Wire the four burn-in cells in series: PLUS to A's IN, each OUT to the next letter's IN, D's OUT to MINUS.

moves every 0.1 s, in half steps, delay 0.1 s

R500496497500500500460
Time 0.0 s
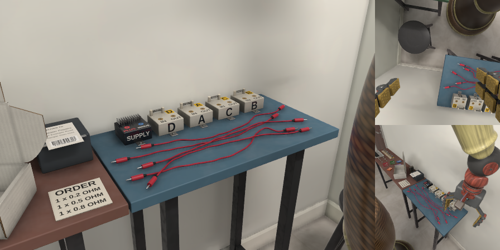C526 R613522463500600499425500434132e603375392

R489500496500498500460
R474506492500494500460
R450516487500488500500
R428524484500482500460
R410532480500478500460
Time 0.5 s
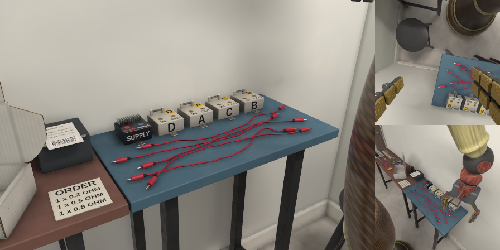C526 R604525461500600499431499428113e599376394

R402534478501474502460
R398538476501472502460
R396538477501470502460
R396538477501470502460
R395540476501470502460
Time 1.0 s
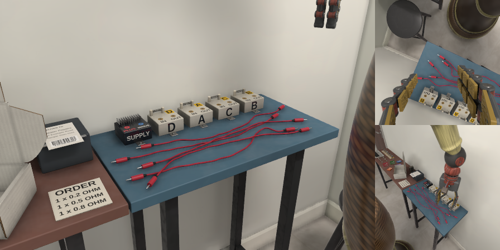C526 R577536456501600500451500413067e586380397

R395540476500470503460
R395538479500470503460
R396540477500470503500
R396542477501470502500
R396542477501470502500
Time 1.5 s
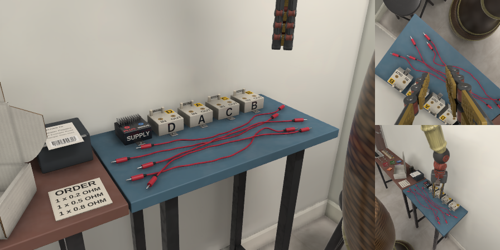C526 R550547450501600500476500403022e569387401

R396542477500472503500
R396542477501472504500
R397542479501472504500
R399544478501474502500
R400546479501474502500
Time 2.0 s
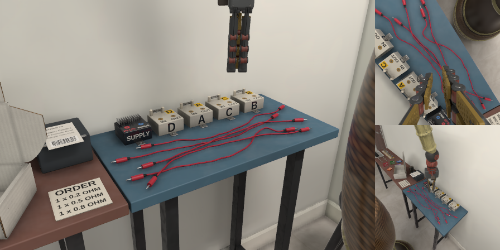C526 R523559445501600500501500400018e551398402

R400546479500474503500
R400546479500476503500
R401548481500478503500
R403552480500478503500
R404554482501480504500
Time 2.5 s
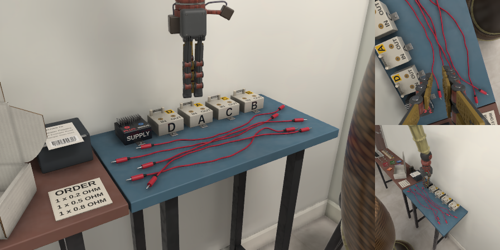C526 R497573439501600500522499403018e533412401

R407558482501482504500
R419558485500484503500
R433558487500486503500
R455550493
R478540497501496502500
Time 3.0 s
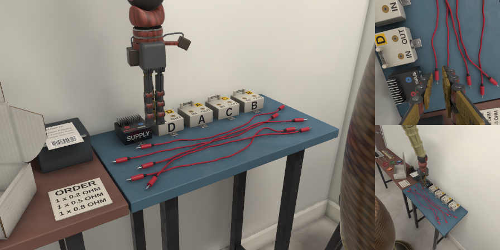C526 R477588435501600499535499406018e519429400

R493522500
hold
hold
hold
hold
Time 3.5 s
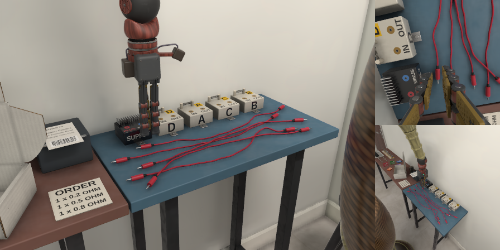C526 R476592435500600500536500407018e518432400

hold
hold
R504494499
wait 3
R503506500
R506514501
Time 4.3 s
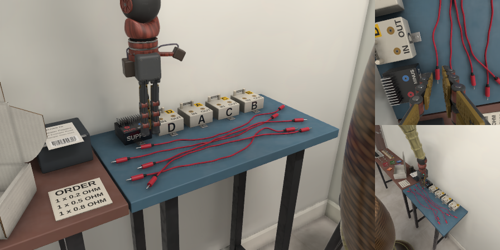C526 R476591435500600500536500407018e518432401

R510524500
R510526500
R508526501
R506524501
R504520499
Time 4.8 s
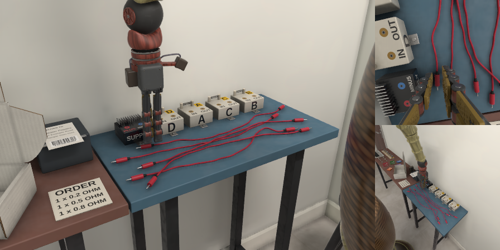C526 R478599435500600500536500407018e517438402

R502514499
R502508499
R504502499
R503498500
hold
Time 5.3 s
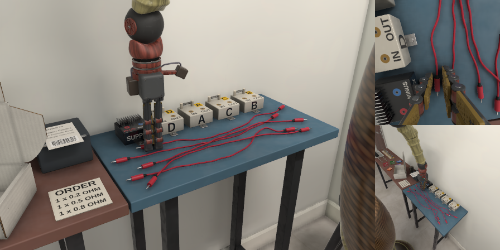C526 R478602435500600500536500407018e517440403

hold
hold
R503498500
R503500500
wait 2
R502498499501500502482
hold
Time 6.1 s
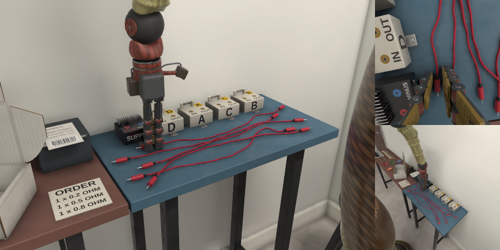C526 R478602435500600500536500407018e517441403

hold
hold
hold
hold
hold
